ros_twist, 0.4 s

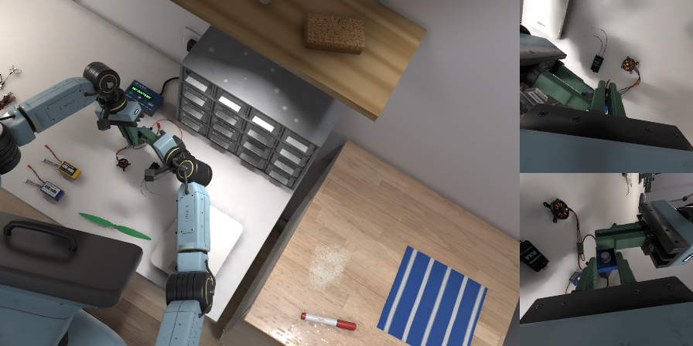R 585 168 84, 27 85 -45, 0 47 89, 33. L 558 194 73, -13 -50 -86, -20 86 -47, 7. Camera 31 -223 1479, 41 5 -91, 49 -85 17

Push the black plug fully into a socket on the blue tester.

right_twist: {linear: {x: 0.000, y: 0.000, z: 0.000}, angular: {x: 0.00, y: 0.00, z: 0.00}}
right_gripper: {position: 0.000}
left_twist: {linear: {x: 0.013, y: 0.004, z: 0.000}, angular: {x: 0.00, y: 0.00, z: 0.00}}
left_gripper: {position: 0.000}
